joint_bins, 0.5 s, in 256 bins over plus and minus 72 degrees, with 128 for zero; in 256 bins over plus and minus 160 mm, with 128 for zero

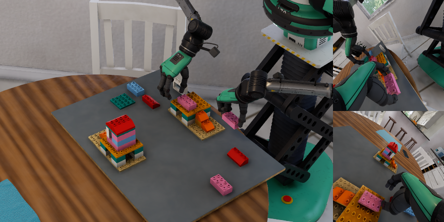R joints 88 40 -95 113 41 -74 83, 511 -70 110, 0 1 -100, 100 -2 0, 38, tips 15 21 124, 23 74 125, 6 74 125, -10 40 66, -21 39 59. L joints 68 58 -73 108 101 -61 -52, 426 123 94, -1 0 -100, 4 100 0, 59, tips 15 -9 124, 24 -83 125, 7 -84 125, -10 -43 56, -22 -41 51. Torso joints 236. Base. Camera 1376 1079 1162, -46 -64 -62, -81 58 1

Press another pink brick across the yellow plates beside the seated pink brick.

132 167 126 139 135 147 104 109 128 128 128 128 128 128 128 128 128 128 128 128 128 128 128 139 94 123 119 113 128 159 118 128 131 128 128 127 128 128 126 128 128 128 128 128 128 128 128 128 128 128
